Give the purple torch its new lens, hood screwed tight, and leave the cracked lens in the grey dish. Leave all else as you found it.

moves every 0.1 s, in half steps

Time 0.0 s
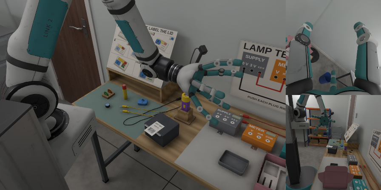C536 R554594379581507441441514421158t500410647i585472647m553573647r447573647l415472647e461501389

R498498499
R498500503506500501500t500504500i496501500m498497500r502497500l504501500
R497504510512498503500t500507500i493502500m496494500r504494500l507502500
R495506516521496508500t500510500i491503500m494492500r506492500l509503500
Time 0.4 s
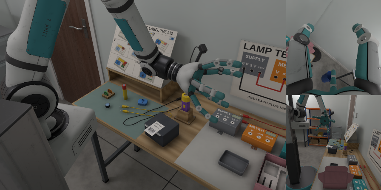C536 R554595381581512443441517421153t500416647i580474647m550568647r450568647l420474647e460500388

R494510522529496510500t500510500i490503500m494492500r506492500l510503500
R494512526532496512500t500509500i490503500m494491500r506491500l510503500
R494512529534496513500t500506500i490504500m494491500r506491500l510504500
R493512531536498514500t500505500i490504500m494491500r506491500l510504500
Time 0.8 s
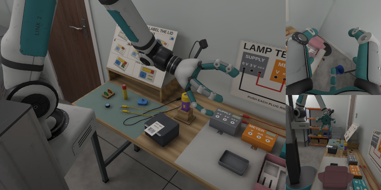C536 R553598386581529449441529424131t500426647i569477647m543559647r457559647l431477647e453497385

R493512531536498514500t500505500i490504500m493491500r507491500l510504500
R494514529535500516500t500507500i490503500m493491500r507491500l510503500
R494514529534500518500t500507500i489503500m493491500r507491500l511503500
R496514530534502518500t500508500i489503500m493491500r507491500l511503500
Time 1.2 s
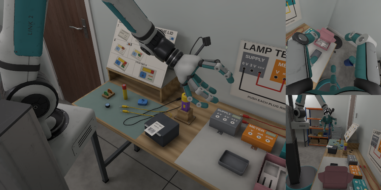C536 R551602394575552460437541434106t500434647i556482647m534547647r466547647l444482647e448494381

R496512530534502518500t500508500i489503500m493491500r507491500l511503500
R496512530533504519500t500509500i489504500m493491500r507491500l511504500
R494514529532506521500t500509500i489504500m493490500r507490500l511504500
R495516532532506521500t500509500i489504500m494491500r506491500l511504500
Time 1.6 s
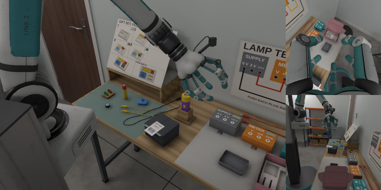C536 R550606401565570472428546447081t500445647i543486647m526537647r474537647l457486647e446493379

R495516532531506523500t500510500i495502500m497495500r503495500l505502500
R494516534531508523500t500510500i495501500m498496500r502496500l505501500
R496516535528510523500t500511500
R495518536528512523500t500504499i492502498m495494498r505494498l508502498
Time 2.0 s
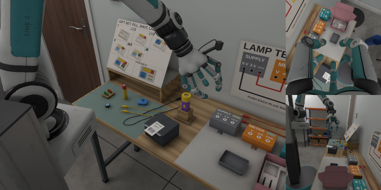C536 R549610409551585485418543462065t500457647i537488647m524532647r476532647l463488647e447493378

R494520538525514524500t500512496i482506493m488485493r512485493l518506493
R494522541525514524500t500503500i501500500m500501500r500501500l499500500
R493522543524516526500
R493524547522518525500
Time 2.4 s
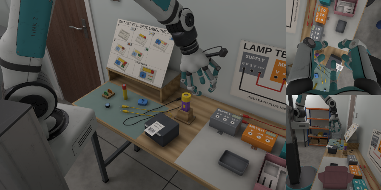C536 R547614418536593494409534477055t500462646i533489646m520528646r480528646l467489646e453496381

R491526550520520526500
R492528553518522525500
R491530555515524525500
R489534558512528523500
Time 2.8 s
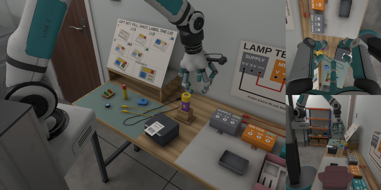C536 R545622431516599503401516498062t500461647i537488647m523532647r477532647l463488647e462501386

R488536563509530519500
R487538569507532516500
R488540572504534514500
R487540573501536510500
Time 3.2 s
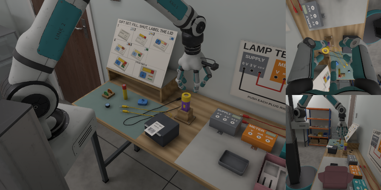C536 R543631446506600503403505523062t500461647i537488647m523532647r477532647l463488647e469508395

R487540573499536509500
R486540571499536506500
R486538566497534505500
R488532556498528503500
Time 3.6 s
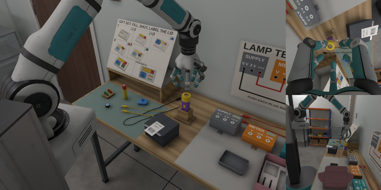C536 R540639461501600500412501547062t500461647i537488647m523532647r477532647l463488647e474518406

R491524543498522503500
R495512525501514503500
hold
R498498499
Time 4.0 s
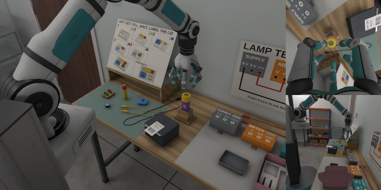C536 R539642466500600500416500554062t500461647i537488647m523532647r477532647l463488647e476522410

hold
hold
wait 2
R498496496
hold
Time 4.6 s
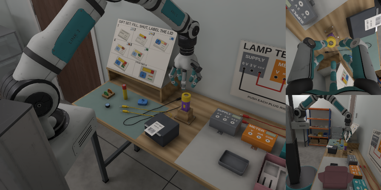C536 R539642466500600500416500554062t500461647i537488647m523532647r477532647l463488647e475522410

hold
hold
R498498499500532500500
R498498499500566500500
R498498499500590500500
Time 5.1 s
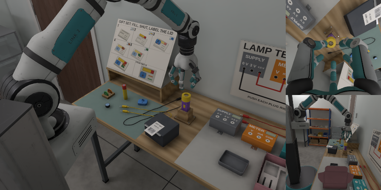C536 R539642466500600500425500567062t500461647i537488647m523532647r477532647l463488647e475522410

R498498499500598500500
R498498499500596500500
R499498497500584500500
R501506498500560500500
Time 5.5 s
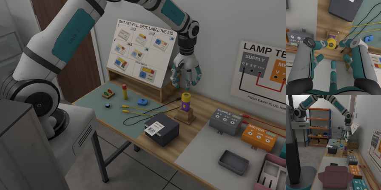C536 R539642466500600500491500600062t500461647i537488647m523532647r477532647l463488647e475522410

R504516498500536500500
R505528499500526500500
R508536498500528500500
R508538498500528500500
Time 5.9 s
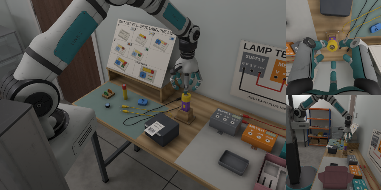C536 R540647466500600500516500599062t500461647i537488647m523532647r477532647l463488647e478525411

R506534497501526498500t500502500i499501500m499499500r501499500l501501500
R504536498501520498500t500506500i495502500m497496500r503496500l505502500
R501538498500512500500
R501538498t500501500i499500500m499499500r501499500l501500500
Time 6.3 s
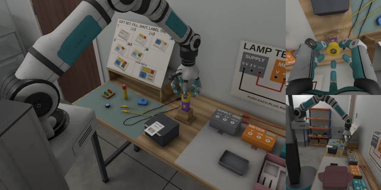C536 R541656466500600500530500595054t500466647i534489647m521529647r479529647l466489647e480530413

R499534497t500505498i494502498m496494498r504494498l506502498
R499522497t500501500i498500500m499498500r501498500l502500500
hold
R498498499
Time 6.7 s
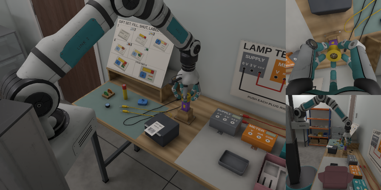C536 R542661466500600500531500595049t500467647i531490646m519526646r481526646l469490646e482533414

Rt500501500
Rt500505500i496502500m497496500r503496500l504502500
Rt500505500i495502500l505502500
Rt500505500i495502500m497496500r503496500l505502500
Rt500505500i495502500m497496500r503496500l505502500
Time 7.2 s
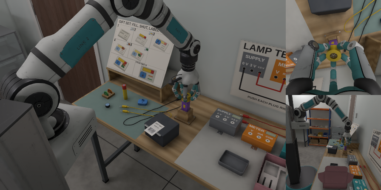C536 R542661466500600500531500595041t500472647i527491647m517523647r483523647l473491647e482533414

Rt500505500i495502500m497496500r503496500l505502500
Rt500500499i499500500m500500499r500499500l503501500
Rt500505497i493502496m496493496r504494496l507502496
Rt500510495i486504493m491488493r509488493l513504493
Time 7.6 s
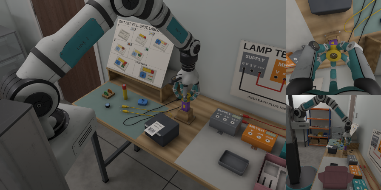C536 R542661466500600500531500595038t500473646i526492647m516522646r484522647l475492647e482533414

Rt500514493i481506490m488483490r512484490l518505490
Rt500514494m489485491r511485491
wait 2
R498496499500472500500t500515493i479506490m488483490r512483490l520506490
R498496499500442500500t500517492i477507488m486481488r514481488l522507488
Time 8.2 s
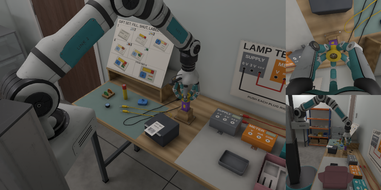C536 R542661466500600500523500597036t500474646i525492646m515522646r484521646l476492646e482533414

R498496499500420500500i477507487
R498496499500408500500i477506487r515481487
R498496499500402500500m487480487
R499498497500400500500
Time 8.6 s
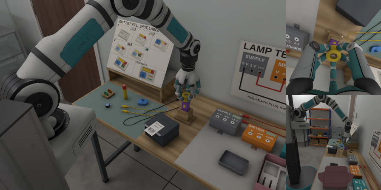C536 R542661466500600499460500592036t500475646i525493646m515522646r484521646l476492646e482533414

R499498497500398500500
R497496498500398500500
R497496498500400500500
R498496499500400500500
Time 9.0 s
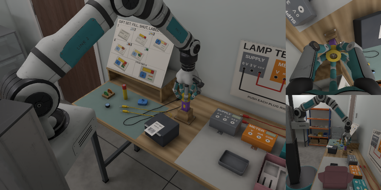C536 R542661466500600499409500541036t500475646i525493646m515521646r484521646l476492646e482533414

R499498497500400500500
R498498496500400500500
R498498496500412500500
R498498499500430500500t500513494i482504491m490485492r512486491l517506491
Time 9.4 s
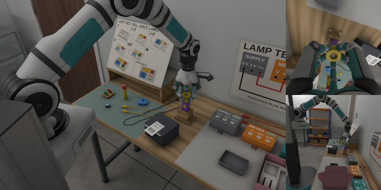C536 R542661466501600500404500472036t500475646i525493646m515521646r484521646l476492646e482533414

R498498499500458500500t500504499i494502498m497495498r504495498l506502498
Rt500499500i501500500m500501500r499500500l499500500
Rr499500500
R498498496500504500500t500499499m500500499r500500499
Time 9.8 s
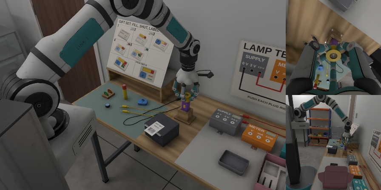C536 R542661466501600500411500455039t500473647i527492647m516523647r483522647l474492647e482533414

R498498499500518500500i500500499m500500499r500501499l500500499
R498498499500536500500t500497500i502499500m502502500r499502500l498499500
R498498499500566500500t500496500i504499500m502503500r498503500l496499500
R499498497500592500500t500497500
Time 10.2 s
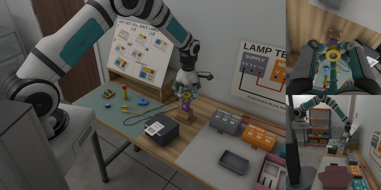C536 R542661466500600500402500481044t500470646i528491647m517525646r482524646l472491646e482533414

R499496497500604500500i502499500m501501500r499501500l498499500
R498498499500606500500r500501500
R498498499500606500500
R498498499500606500500m501500500
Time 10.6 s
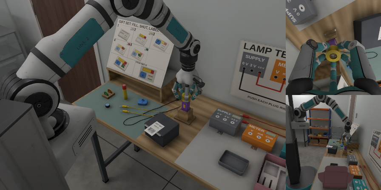C536 R542661466500600499416500554047t500469646i530491647m518526646r482525646l470490646e482533414

R498496499501606498500
R498498499501606498500
R498498499500606500500
R499498497500606500500
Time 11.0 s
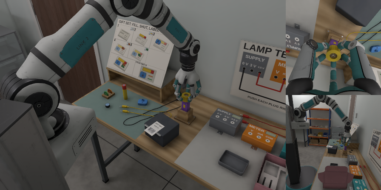C536 R542661466500600500479500598047t500469646i530490647m519526646r482526646l470490646e482533414

R499498497500606500500
R498498499500606500500
R498498499500606500500
R498498499501606498500
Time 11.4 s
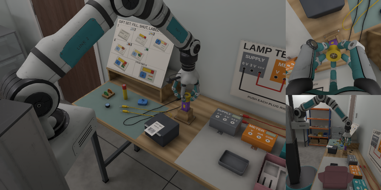C536 R542661466500600499545501589047t500469646i530490647m519526646r482526646l470490646e482533414

R499498497501606498500
R498498499500606500500
R498498499500606500500
R498498499501606498500
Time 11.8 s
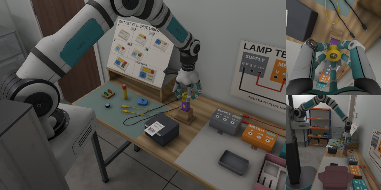C536 R542661466500600499595500532047t500469646i530490647m519526646r482526646l470490646e482533415

R499496497501606498500
R499496497502606501500
R498498499502606501500
R498500499500606500500
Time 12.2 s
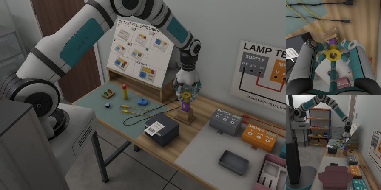C536 R542661466500600500585500447047t500469646i530490647m519526646r482526646l470490646e482533414

R498498499500606500500
R498498499501606498500
R499498497501606498500
R497498498500606500500
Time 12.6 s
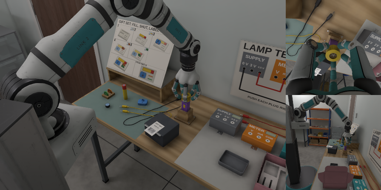C536 R542661466500600500523500403047t500469646i530490647m519526646r482526646l470490646e482533414

R497498498500606500500i499500500
R498498499500600500500t500504500i496501500m498498500r502497500l504501500
R499498497500588500500i495501500m498497500r502496500
R499498497500560500500t500504500i495501500m498497500l504502500
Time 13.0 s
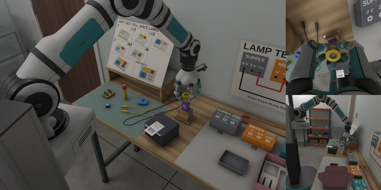C536 R542661466500600500453500412043t500471646i527491647m518524646r483524646l472491646e482533414

R498498499500526500500t500504500i495502500m498497500r503496500l504502500
Rt500499500i500501500m498497500r503496500l505502500
Rt500499500m497497500r500501500l500499500
Rt500505498i492503496m496495497r504494497l507502497
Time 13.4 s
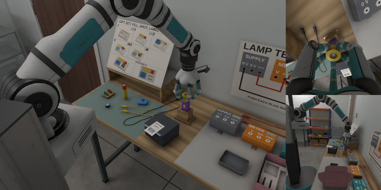C536 R542661466500600500443500418040t500471647i527491647m517522647r484522647l474492647e482533414

R499498497500480500500t500512495i484506492m492489493r509488492l514504492
R499498497500452500500t500512495i483506492m491488493r510487493l516505492
R498496499500426500500
R498496499500406500500r510488493
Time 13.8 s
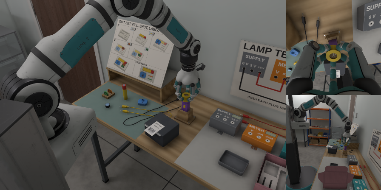C536 R542661466500600500471500404037t500474646i525492646m515521646r484521646l475492646e482533414

R498496499500398500500t500511495i482506492m491487493r511486492l516506492
R499496497500396500500t500513495i481506491m490485492r512485491l518506491
R499496497500394500500
R497496498500394500500
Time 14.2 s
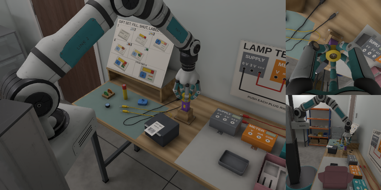C536 R542661466500600500554500416036t500474646i524492646m515521646r484521646l475492646e482533414

R497496498500394500500
R499496497500394500500
R499498497500394500500
R499498497500396500500
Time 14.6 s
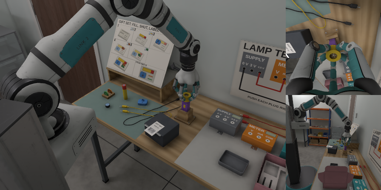C536 R542661466500600500595500468036t500474646i524492646m515521646r484521646l475492646e482533414

R498498499499396502500t500512494m490486492r512486491l517506492
R498498499499394502500
R499498497500394500500
R499496497500394500500
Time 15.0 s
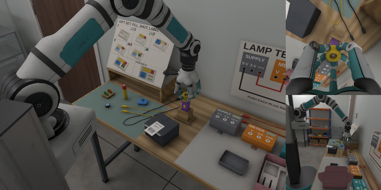C536 R542661466500600500586500552036t500475646i525492646m515521646r485521646l475492646e482533414

R499496497500394500500
R498496499500396500500
R498496499501396498500
R498496499501394498500
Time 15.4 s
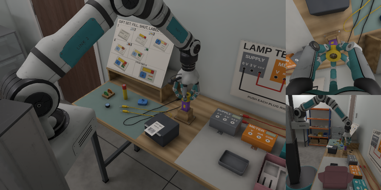C536 R542661466500600500525500597036t500474646i524492646m515521646r485521646l475492646e482533414

R498496499498394499500
R498496499498394499500
R498498499500394500500
R499498497500396500500
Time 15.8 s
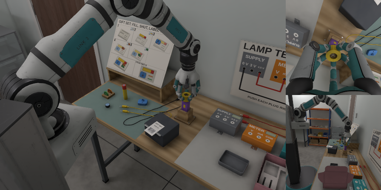C536 R542660466500600500450500587036t500475646i524492646m515521646r485521646l475492646e482533414

R499498497500396500500
R498496499500394500500
R498496499500394500500r512486491l516507492
R498498499500394500500
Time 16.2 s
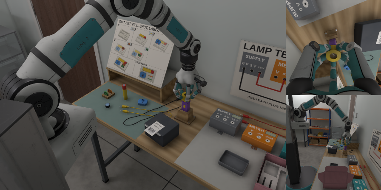C536 R542660466500600500404500527036t500475646i524492646m515521646r485521646l475493646e482533414

R497498498500394500500
R498496496500402500500
R499496497500416500500
R498496499500440500500t500507497i490504496m494492496r507492496l509504496
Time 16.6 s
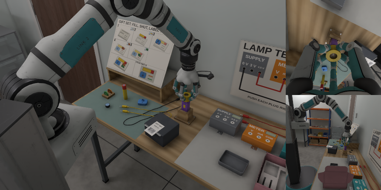C536 R542660466500600500408500462036t500475646i524492646m516522646r485522646l475493646e482533414

R498498499501470498500t500501500i499500500m499499500r501499500l501500500
Rt500499500i501500500m500501500r500501500l499500500
R498498496500498500500
Rt500499499i500500499m500500499r500500499l499500499
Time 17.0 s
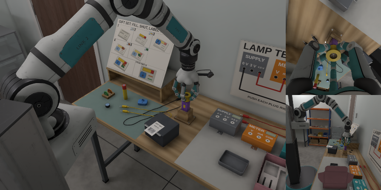C536 R542660466500600500411500454040t500473647i526492647m516523647r484523647l473492647e482533414

R498498499i501500499m501500499r500501499
Rt500496500i503499500m503503500r498503500l497499500
Ri504498500m503503500l497499500
Rt500498500i502499500m501502500
Rt500499500i502499500
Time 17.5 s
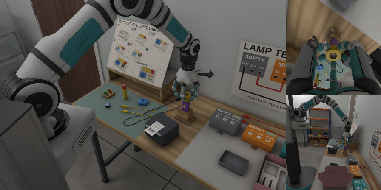C536 R542660466500600500411500454047t500469646i529490647m519526646r482526647l470491646e482533414

R499498497500508500500l499499500
R499498497500524500500
R498498499500550500500t500499500
R498498499500578500500
